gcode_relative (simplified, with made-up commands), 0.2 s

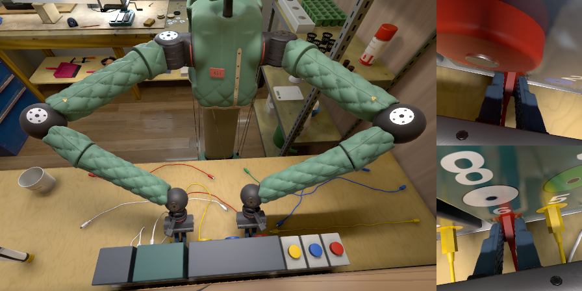R 788 -219 1022, 57 1 -82, 3 -100 1, 15. L 784 64 1023, 56 1 -83, 1 -100 0, 15. Base. Camera 928 -90 1909, -57 4 -82, 5 100 2

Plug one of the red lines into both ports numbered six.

T1 G91 G1 X-1.4 Y-0.1 Z0.2 A0.0 B0.5 C0.0 S0.0
T2 G91 G1 X-1.5 Y-0.1 Z0.2 A0.0 B0.0 C0.0 S0.0
M100 (base) 0.3 0.0 0.0
